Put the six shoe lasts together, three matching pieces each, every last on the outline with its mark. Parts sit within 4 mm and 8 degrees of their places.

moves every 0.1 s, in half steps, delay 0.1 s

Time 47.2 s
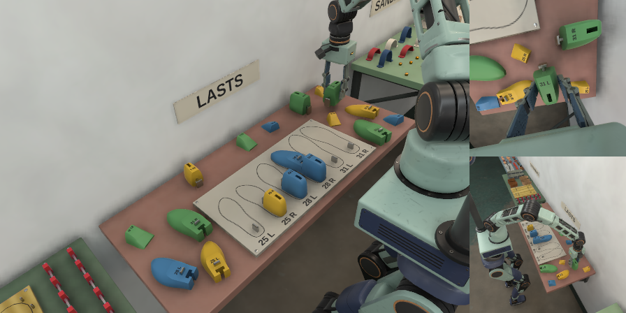C539 R569659524500600501432499573049e590534455

R477486400498568501500
R477492400498574501500
R477494398497574499500
R475494401497572499500
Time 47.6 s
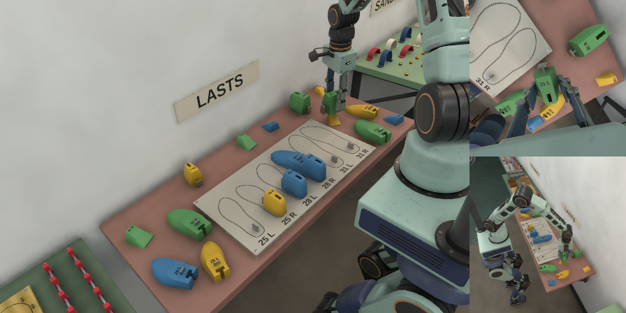C539 R565657505500600502471498596049e584524445

R475494401498574501500
R477494400498574501500
R477494400498574501500
R478494402498570501500
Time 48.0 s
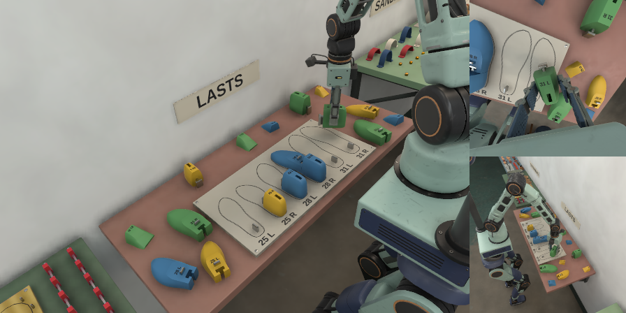C539 R559655480500600502533498594049e574513429

R478498402498568501500
R480500414498550501500
R483504430498530501500
R487508449498514501500
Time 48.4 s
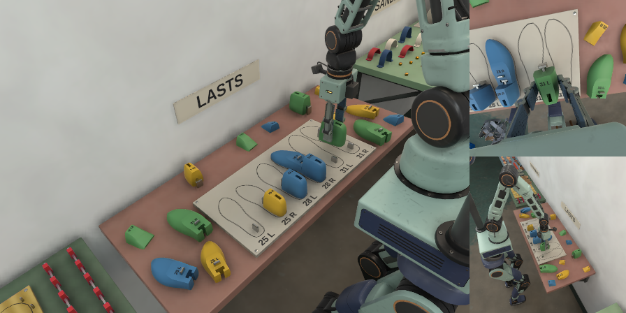C539 R554655460500600501570499572049e570509418

R493510466497506499500
R497508484
R499508492
hold
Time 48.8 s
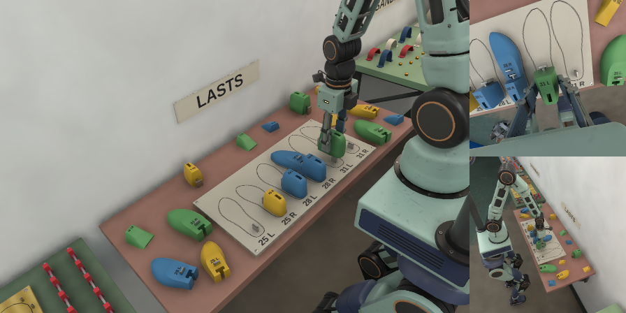C539 R553657454501600500573499568049e569509418

hold
hold
R498506501501500502500
R496512501
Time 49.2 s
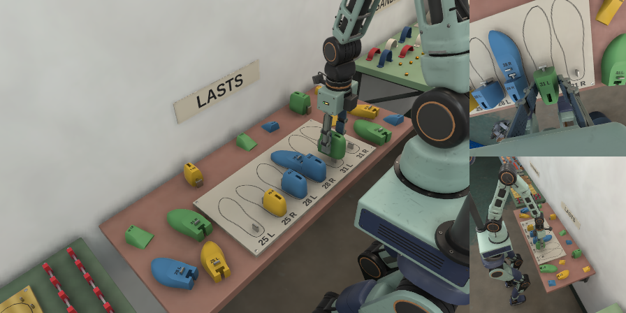C539 R553658453500600500573500569049e568509419

R498514501
R500514500
R500516500
R500518500
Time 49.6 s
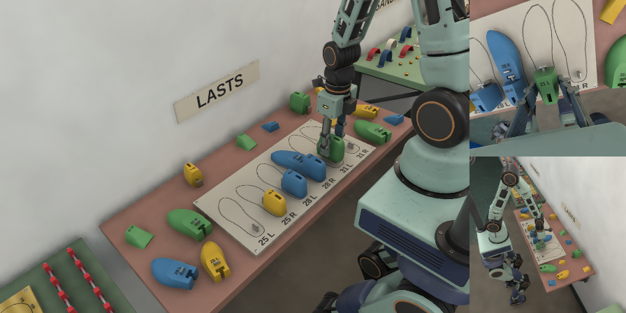C539 R553661453500600500573500568049e567511422

R500520500
R500518500
R500510500
R500502500
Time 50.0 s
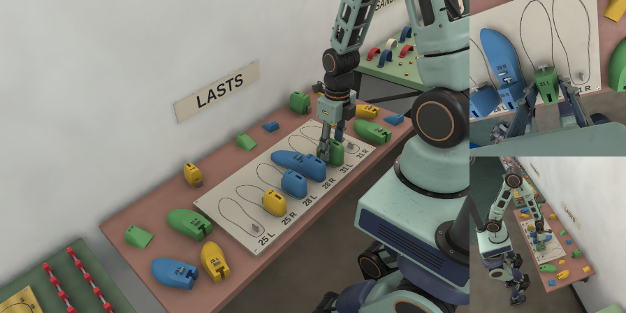C539 R553665453500600500573500568049e565513425

hold
hold
R500504500500498500512
hold
R500502500500500500500
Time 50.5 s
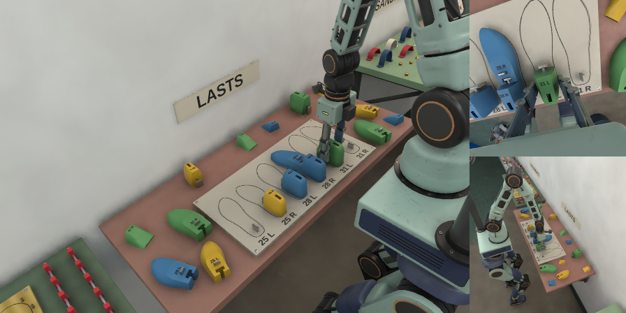C539 R553665453500600500573500569052e565513426

hold
hold
hold
R500484500
R500466500
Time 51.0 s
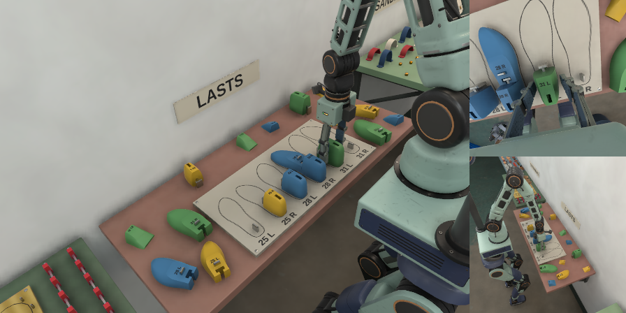C539 R553665453500600500573500569061e566512425

R505442503
R513426506
R530434515500502500500
R549452528500504500467
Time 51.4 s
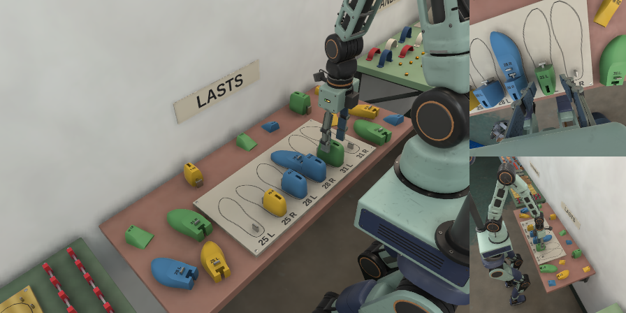C539 R555652454500600501573500569061e574506412

R571480537500508500500
R589502544499512498500
R594520547499514498500
R592530547500514500500
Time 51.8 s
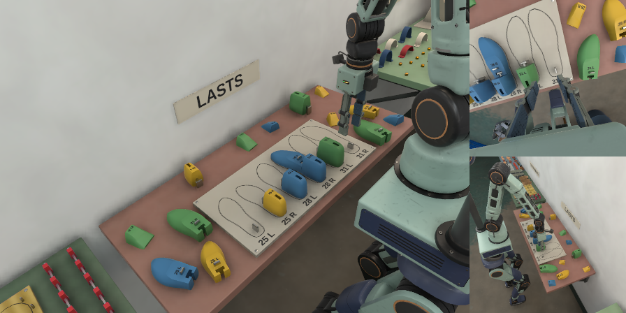C539 R569648462500600501576500565042e578505413

R589534546500512500500
R586534543499512498500
R571530535501508497500
R551526525502504499500
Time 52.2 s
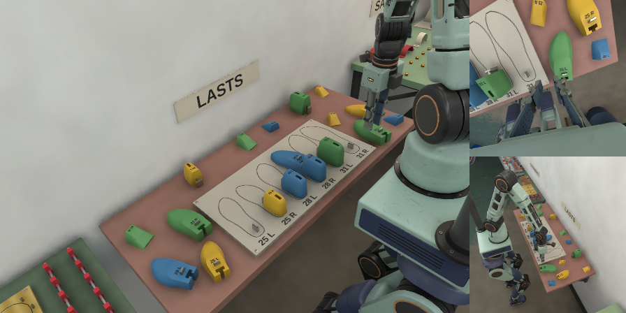C539 R590656473499600499583501556028e586512428

R530518515502502499500
R515512508
R505506503
hold
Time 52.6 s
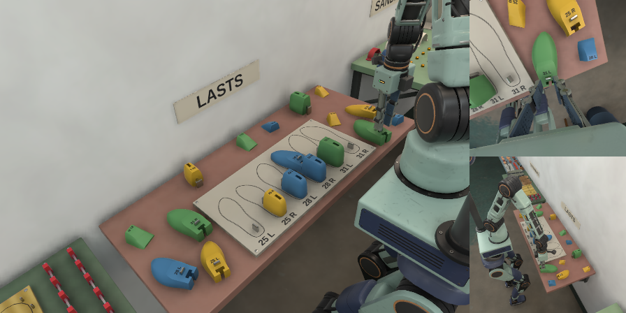C539 R596660476499600500583500555028e588514432

R500500500
hold
hold
R500508500
R500516500499500498500
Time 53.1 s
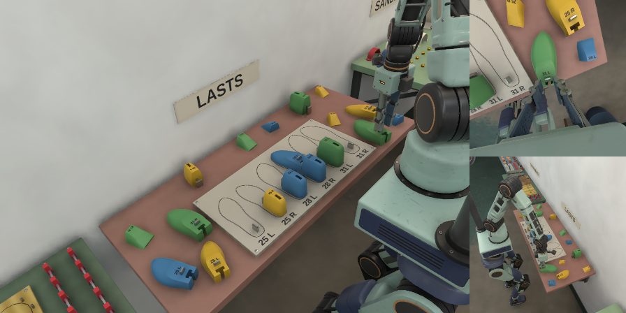C539 R596660476500600500583500555028e588514432

R501520502
R501518502
R500512500
hold
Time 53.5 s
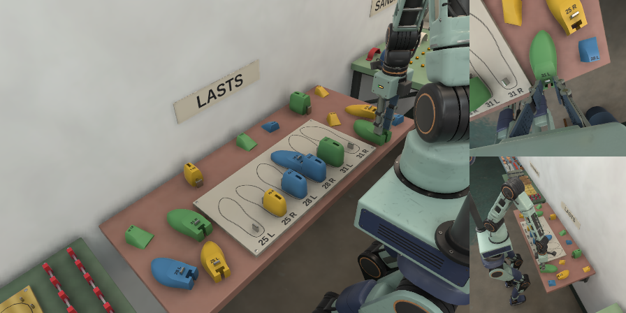C539 R597664476501600500583500555028e588516436

hold
R500500500500500500472
hold
hold
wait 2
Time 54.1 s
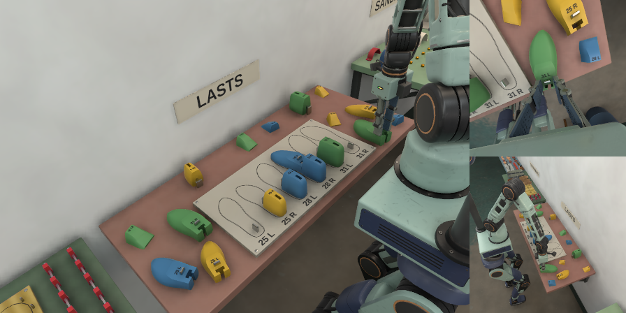C539 R596664476501600500583499555025e588516436

hold
hold
hold
hold
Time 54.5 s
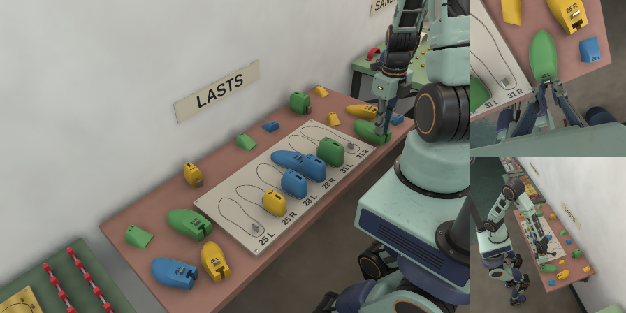C539 R596664476501600500583499555015e588517436

hold
R495492497
R488482496
R470468493
R450458489500498500500
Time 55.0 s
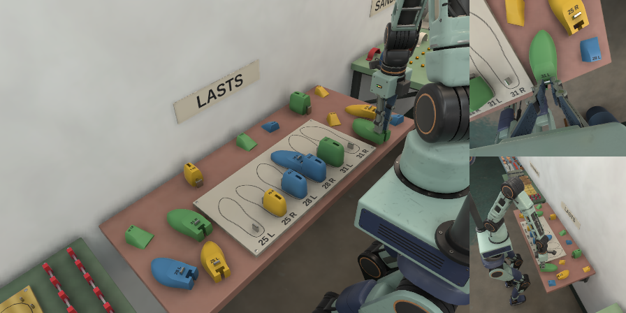C539 R593661475501600500583500555015e585514432

R428450486500494500500
R414446482500490500500
R407446480501490502500
R406450479501490502500
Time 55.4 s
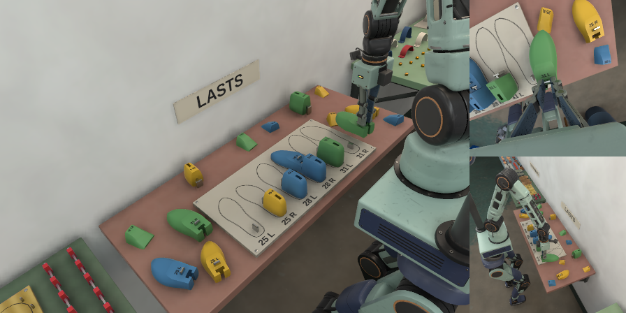C539 R578651472501600500580499559015e580509423

R404452479501488502500
R403458480501488502500
R405474481499490503500
R410490484501492502500
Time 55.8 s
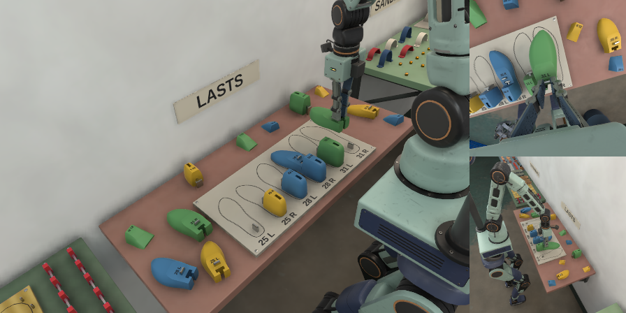C539 R554641467501600501575499567015e574505411

R434516486501494502500
R454536490
R475540496
R489532499
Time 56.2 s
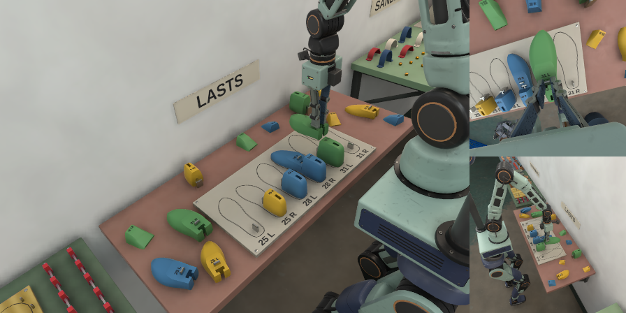C539 R543646464500600501573499569015e569507414

R497522499
R502514499
R501506502
hold
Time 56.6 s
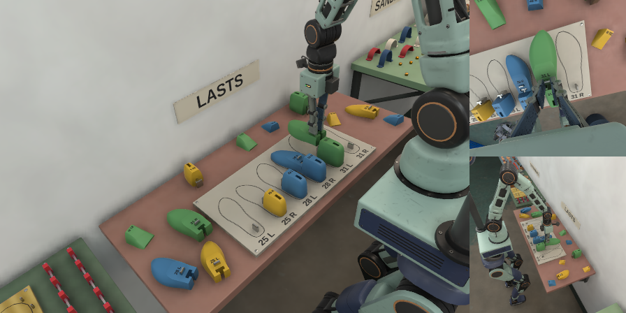C539 R543651464500600501573500568015e567509418

hold
hold
R504504494
R507508489
R506512492498498501500
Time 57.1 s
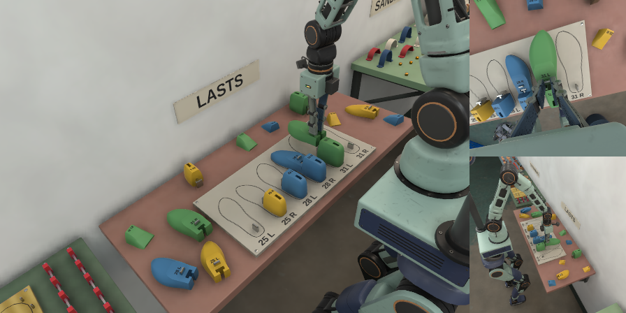C539 R543651463500600501573500568015e567509418

R501514497
R501516502500500500500
R500518500
R499522498
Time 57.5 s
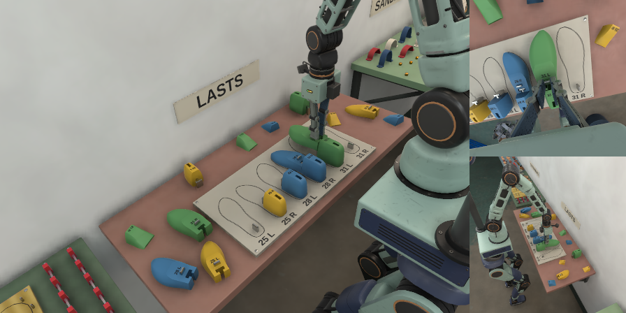C539 R544655463500600500572500569015e565511421

R501526497
R501530497
R501532497
R501530497
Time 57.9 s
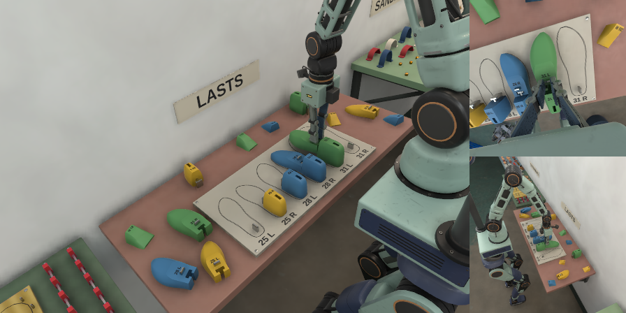C539 R544659463500600500572500569015e563513425

R501528497
R501524497
R500516500
hold
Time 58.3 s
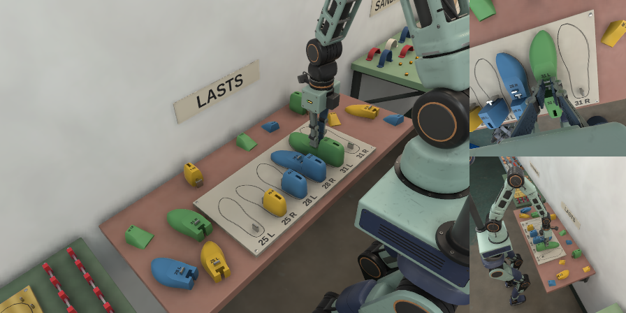C539 R544662463500600501572500569015e563514426

hold
R500506500
R500502500497500499511
R500500500
hold
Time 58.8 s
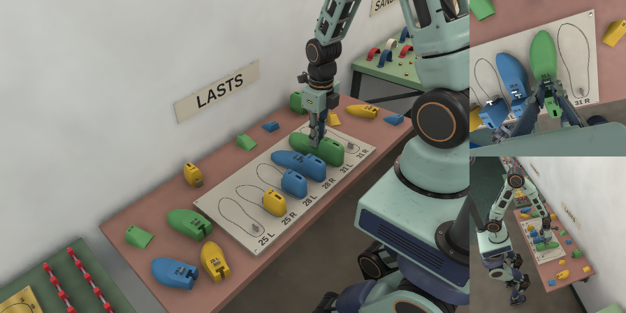C539 R544662463500600500572500569023e563514426

hold
hold
hold
R497488503
R492476509
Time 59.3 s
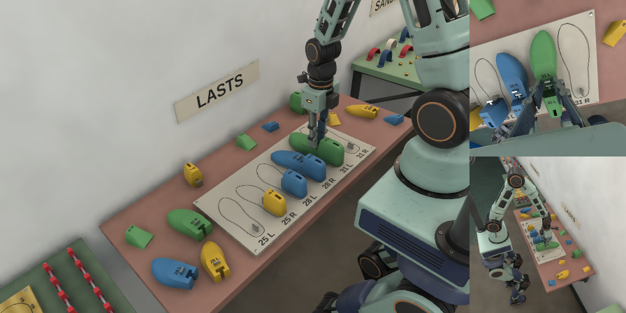C539 R544661463500600500572500569026e563514426

R480472528502502499500
R465478547500504500528
R448492566500508500500
R439506577500510500500
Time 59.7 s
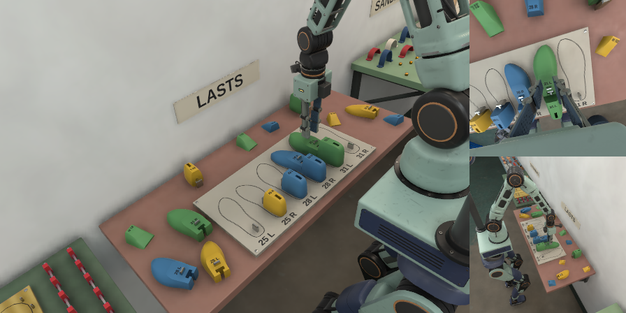C539 R536656473500600500575500566036e560515427

R437514582502512499500
R437518584503512501500
R436520580503512501500
R441518575503512501500
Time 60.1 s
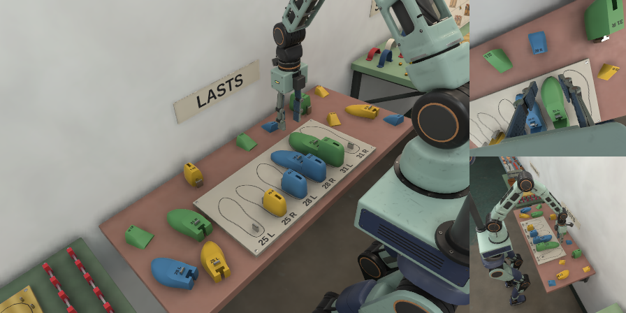C539 R522659491501600500580499559054e551526437

R453518560503508501500
R466516545
R482512527
R490510514
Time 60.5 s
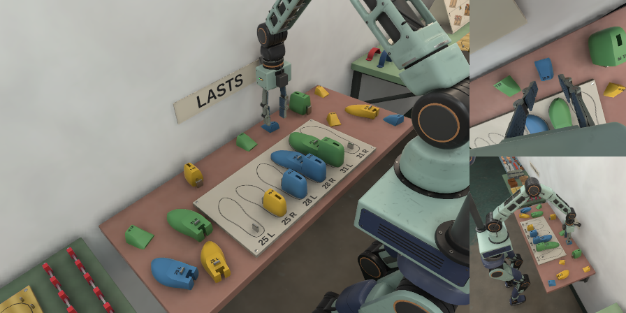C539 R514663501501600501583499556054e546535443

hold
R498502501501502502500
R500500500
R500500500500500500500
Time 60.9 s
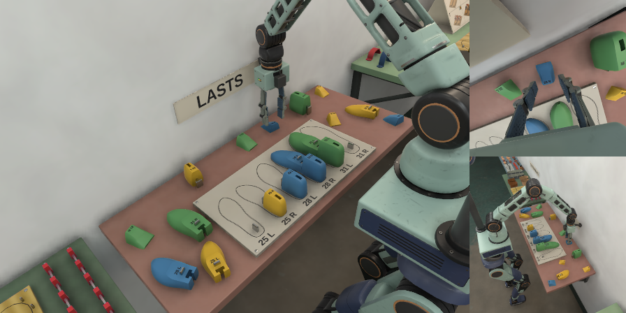C539 R514664502500600501583500556054e546536443

R500502500
R500516500
R500532500
R499540498
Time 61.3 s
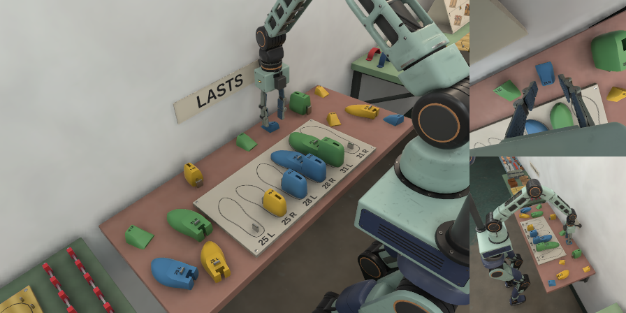C539 R514667502500600501583500556054e545538445

R500534500
R500522500
R498508501
hold
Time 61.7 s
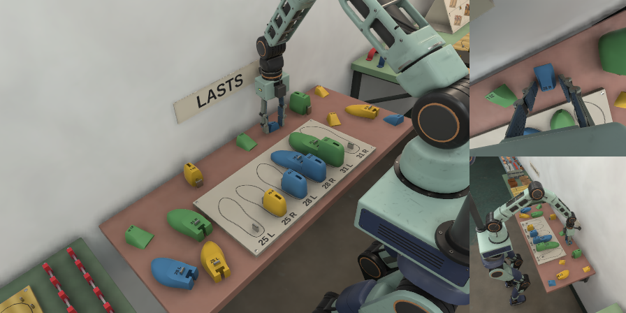C539 R513672502500600501583500556054e544541446

R500500500500500500472
hold
R502500499
hold
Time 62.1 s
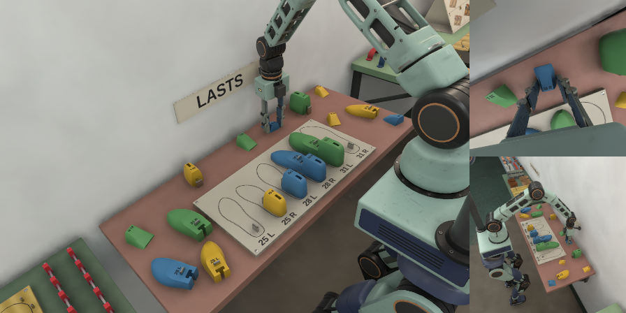C539 R513672502500600501583500556041e544541446

hold
hold
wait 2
R499492498
R502484493
